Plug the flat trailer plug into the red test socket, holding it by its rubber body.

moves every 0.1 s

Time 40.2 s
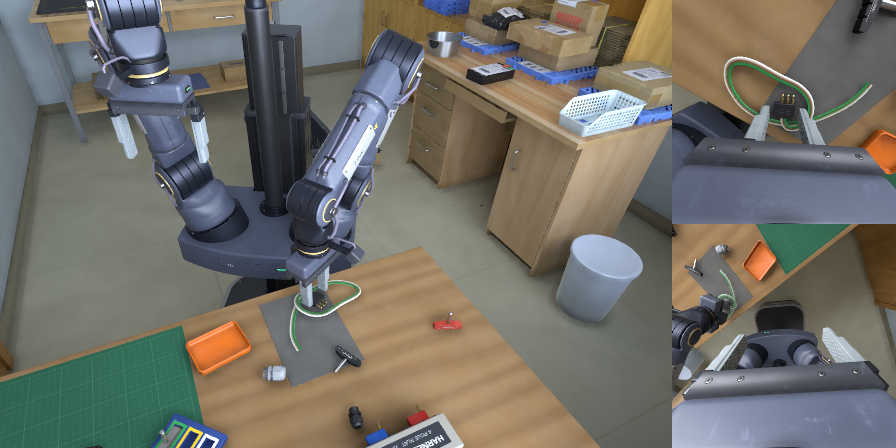C539 R434593410500600500400500510110e399567472 L493671406500600500442500418041e529570460

L500510501
L500507501
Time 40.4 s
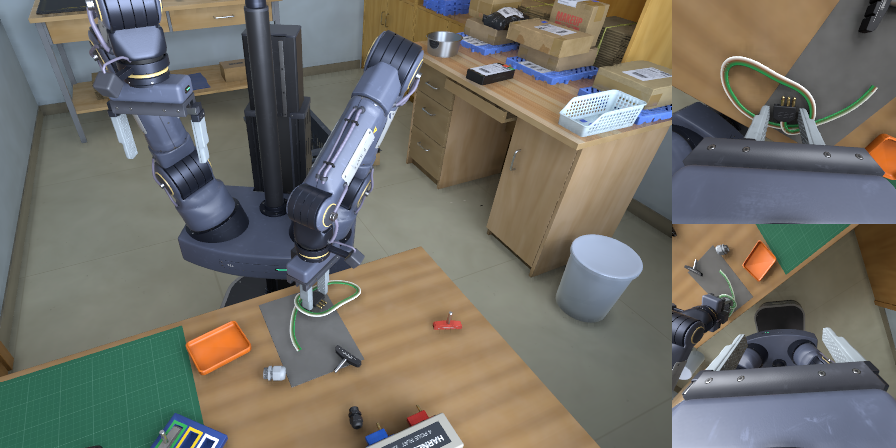C539 R434593410500600500400500510110e399567472 L493673406500600500443500418041e529570459

L500504501
L500503501500500500460
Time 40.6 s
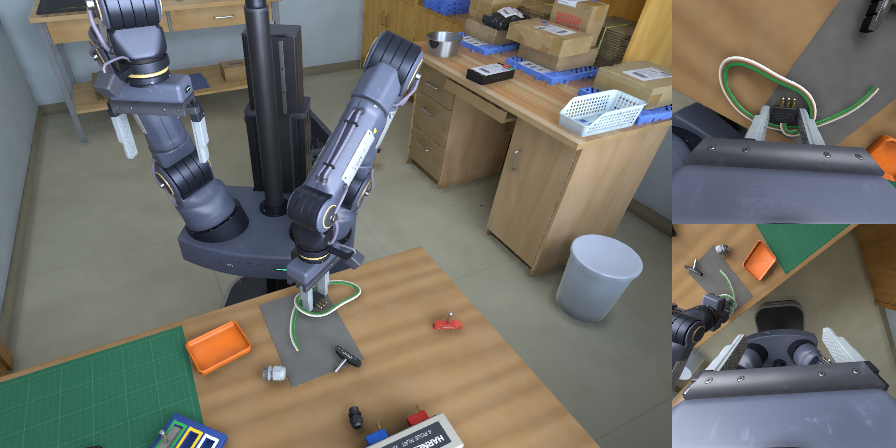C539 R434593410500600500400500510110e399567472 L493673406500600500443500418041e529570459

hold
hold
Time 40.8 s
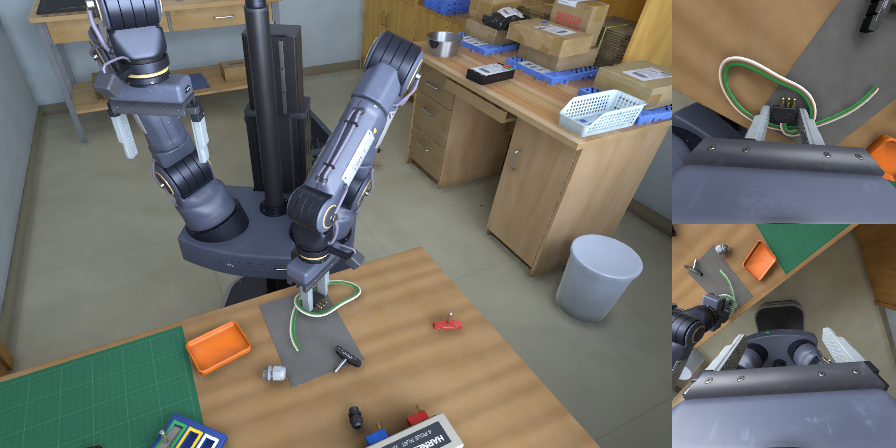C539 R434593410500600500400500510110e399567472 L493673406500600500443500418034e528570459

hold
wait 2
L500499501
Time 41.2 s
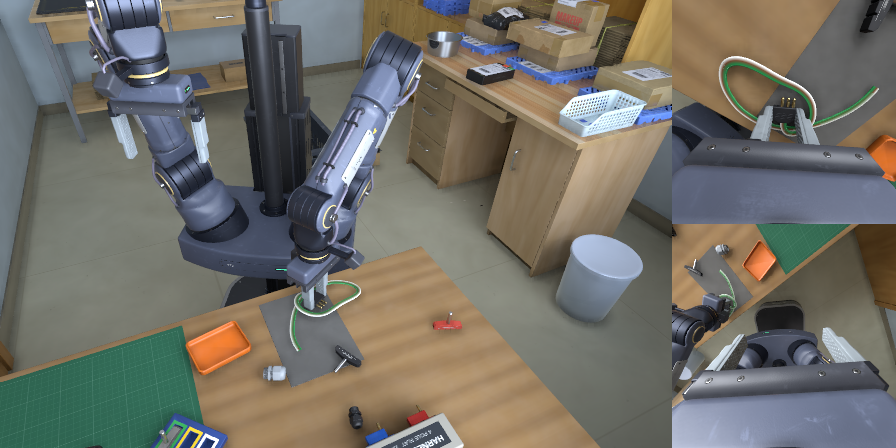C539 R434593410500600500400500510110e399567472 L493673406500600500443500418031e528570459

L501494501
L502480500500501500500
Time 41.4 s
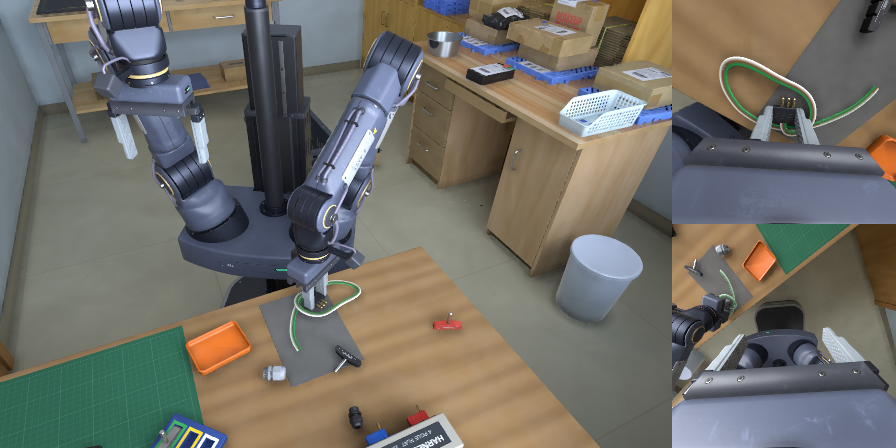C539 R434593410500600500400500510110e400567472 L493673406500600500443500418031e529570459

L504465499
L509453494500503500500
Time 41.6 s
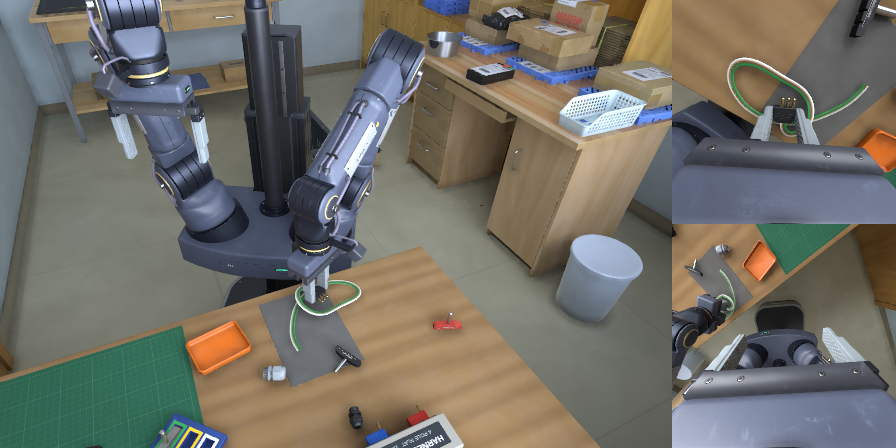C539 R434593410500600500400500510110e400567472 L493668405500600500443500418031e530569463

L515447489500506500500
L523447482500508500500
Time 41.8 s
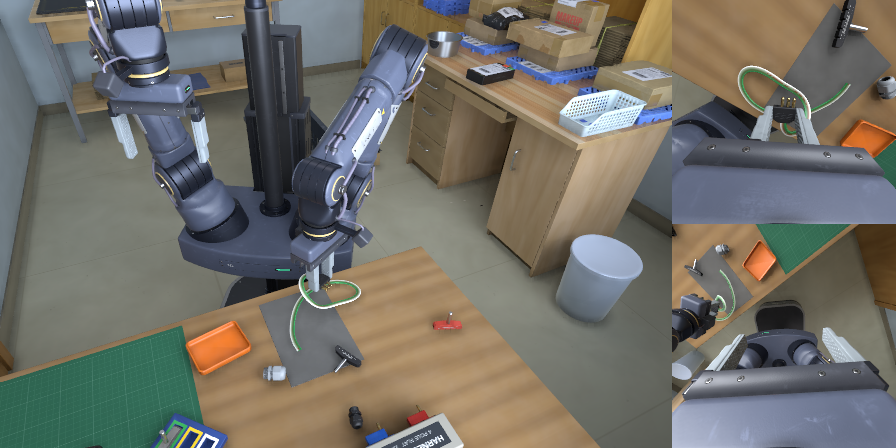C539 R434593410500600500400500510110e399567472 L496655403500600500439500420031e532569467

L530453476500509499500
L536462467500510499500
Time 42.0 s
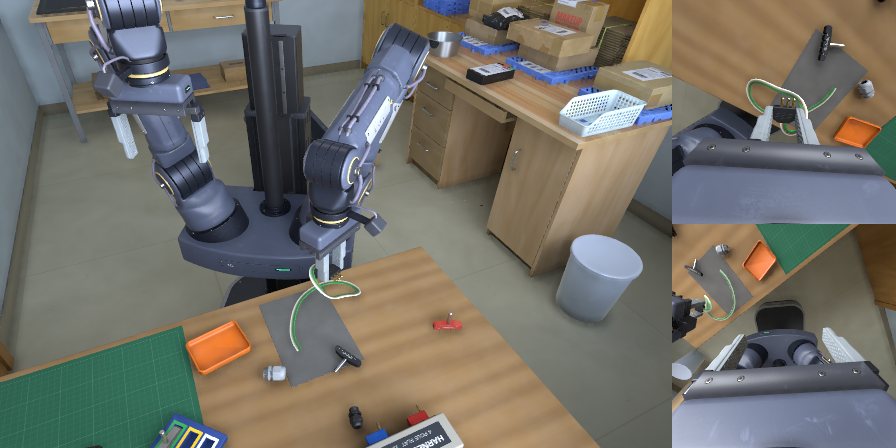C539 R434593410500600500400500510110e399567472 L502645398500600500434500424031e533569468

L538473460500510499500
L537488454500510500500
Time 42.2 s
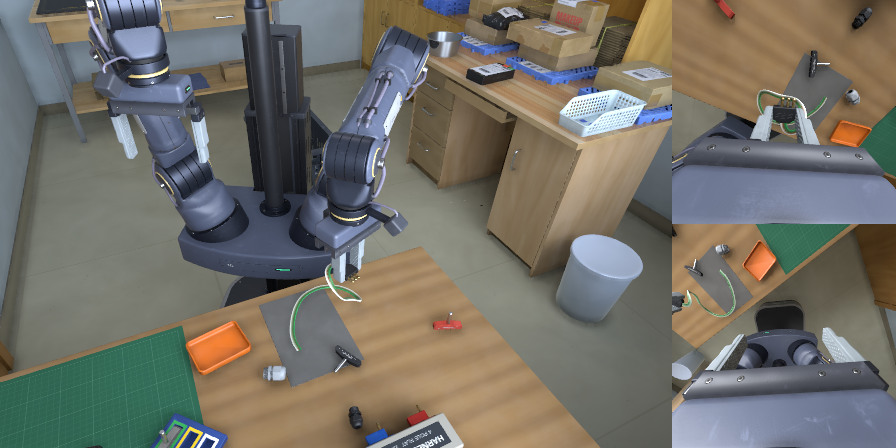C539 R434593410500600500400500510110e399567472 L510639390500600500429500429031e532570464

L535501451499510500500
L530516451499510499500
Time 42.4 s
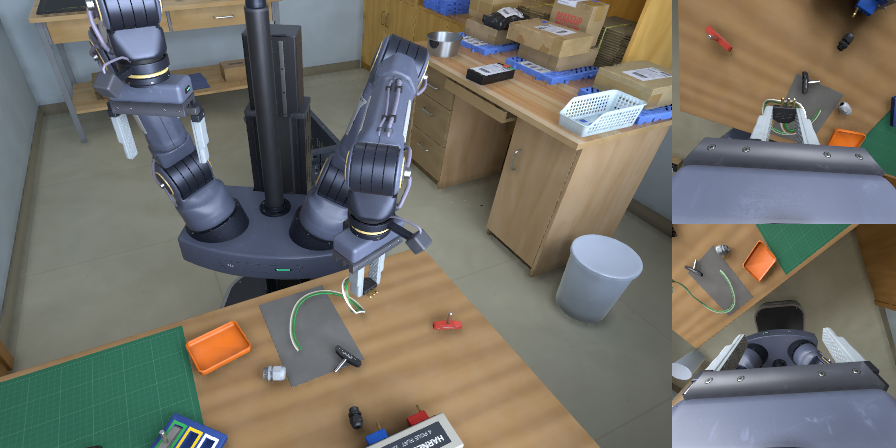C539 R434593410500600500400500510110e399567472 L517639380499600500424500435031e531571456

L526527452499510499500
L519538456499510499500
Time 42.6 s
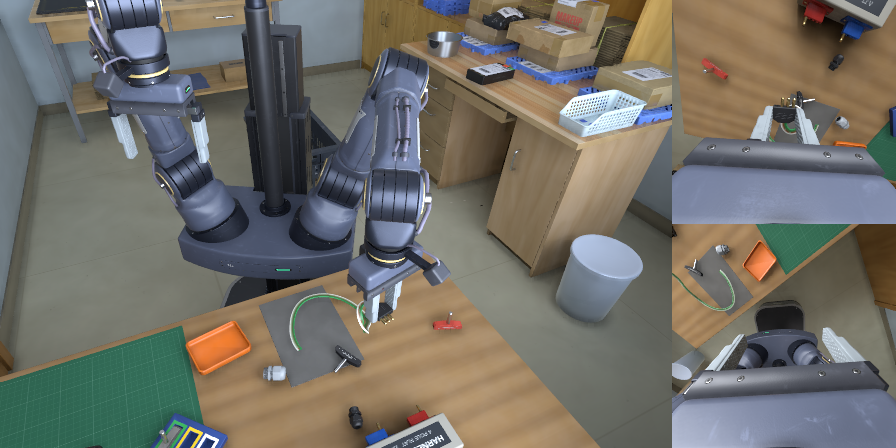C539 R434593410500600500400500510110e399567472 L522644369500600500420500440031e530575447

L515544460499510500500
L512544466499509500500
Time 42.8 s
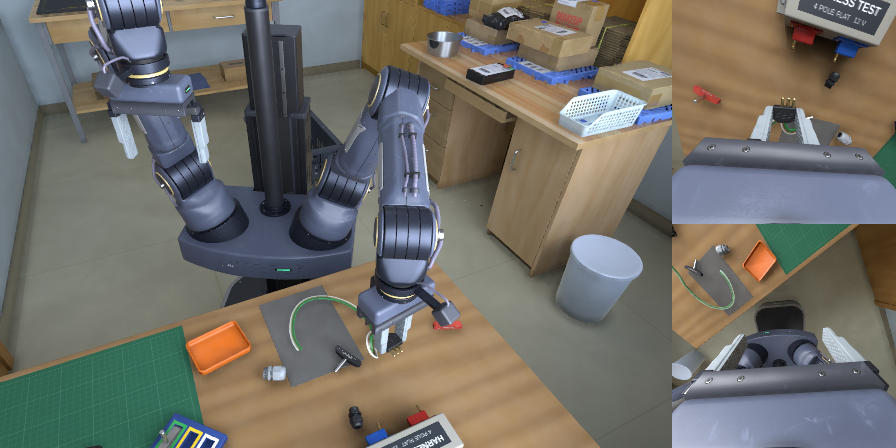C539 R434593410500600500400500510110e399567472 L526653361500600500416500446031e530580438

L510540471499509500500
L508530476499509499500
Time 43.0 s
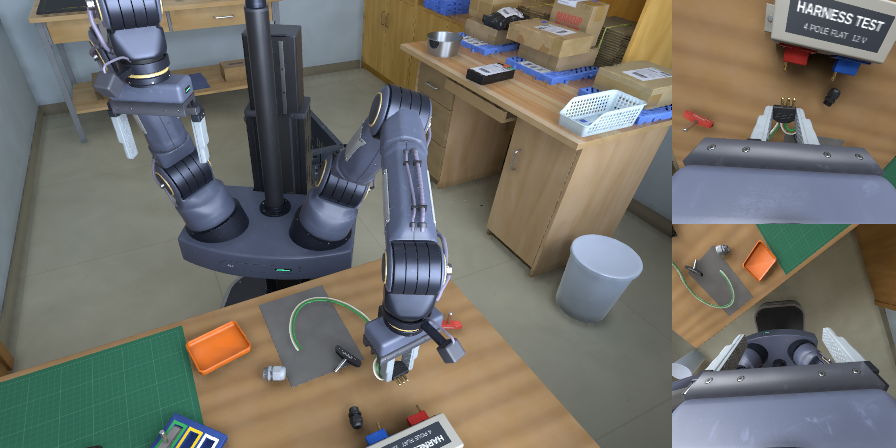C539 R434593410500600500400500510110e399567472 L528662354500600500412500452031e530585431

L507519482499507499500
L504508489499504500500
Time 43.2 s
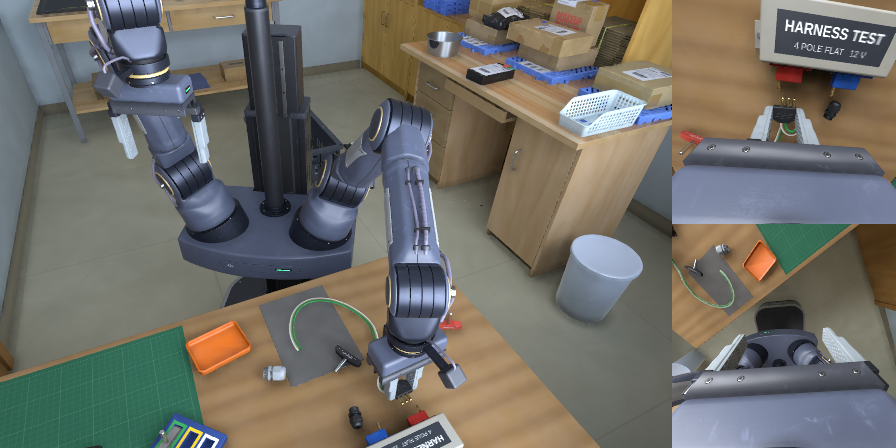C539 R434593410500600500400500510110e399567472 L530666350501600500410501457031e530588426

L502503494
L500500498499501500500
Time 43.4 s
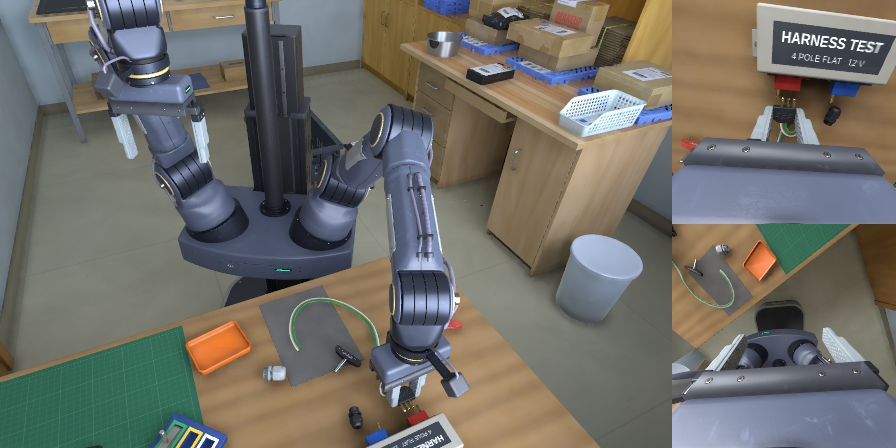C539 R434593410500600500400500510110e399567472 L530667349500600500409500458031e530589425

hold
hold
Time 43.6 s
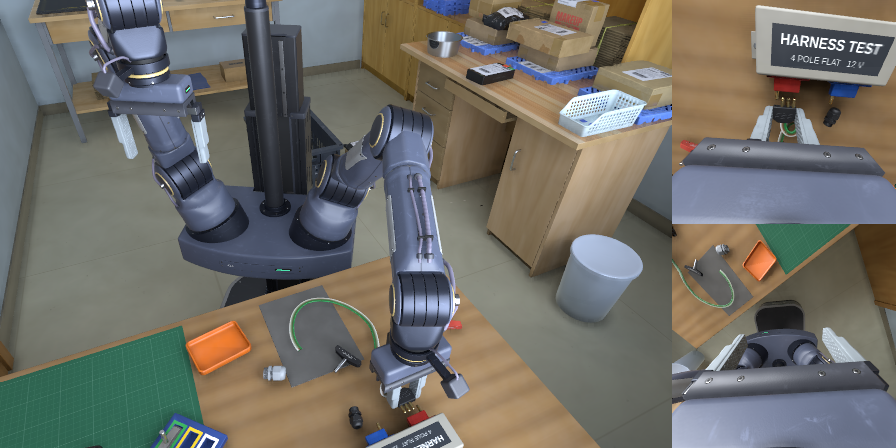C539 R434593410500600500400500510110e399567472 L530667348500600499409500459031e530589425

hold
L500499500
L501499499501500500500
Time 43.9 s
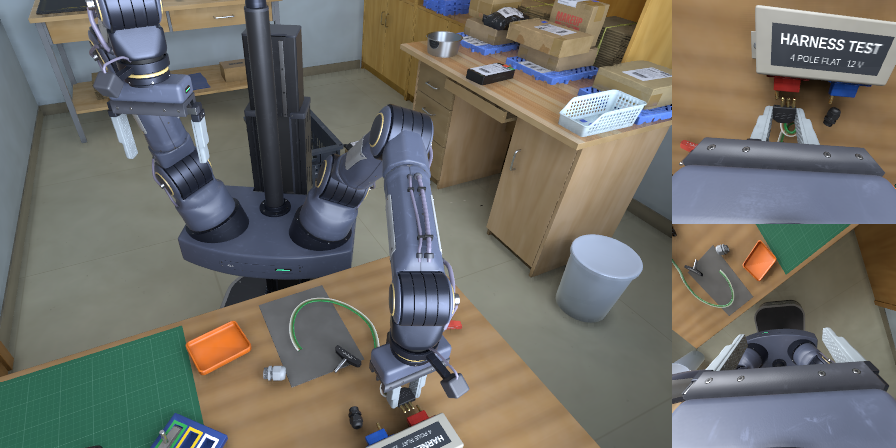C539 R434593410500600500400500510110e399567472 L530667348500600499409500459031e530589425

L501499499
L501499499
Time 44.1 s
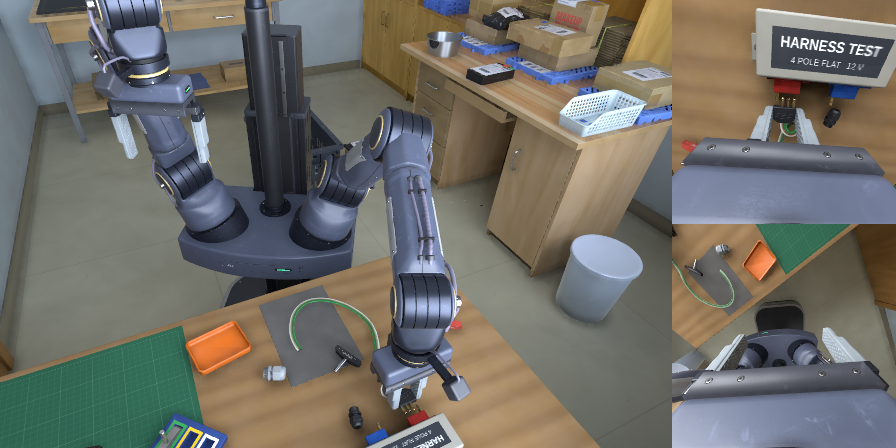C539 R434593410500600500400500510110e399567472 L531667348500600500409500459031e530590424

hold
L500499500500501500500
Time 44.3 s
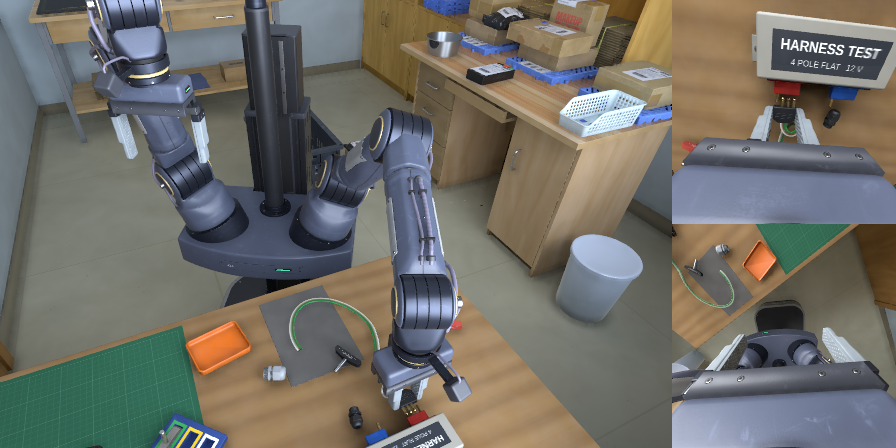C539 R434593410500600500400500510110e399567472 L531667348500600500409500459031e530590424

hold
hold
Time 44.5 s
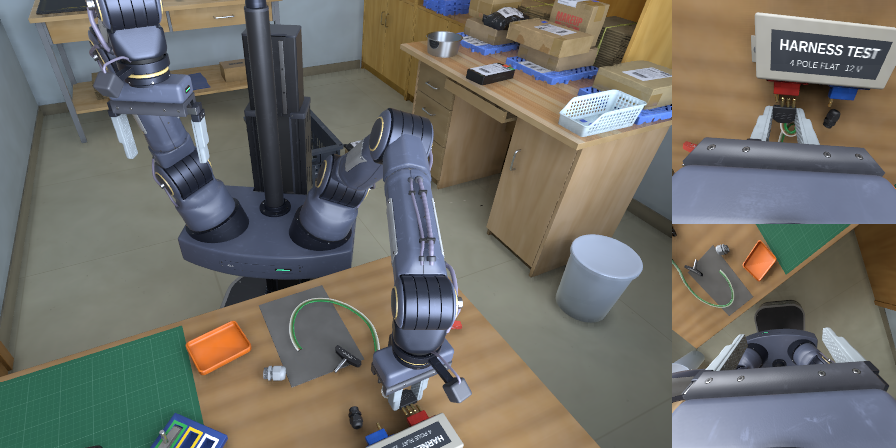C539 R434593410500600500400500510110e399567472 L531667348500600500409500460031e530590424

hold
L500498499
L501498498
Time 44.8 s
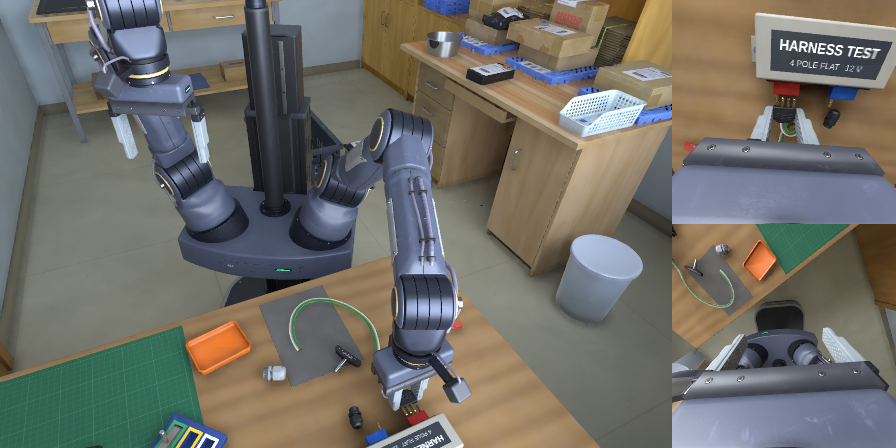C539 R434593410500600500400500510110e399567472 L531667347500600500409500460031e530591424

L501499497
L501499497
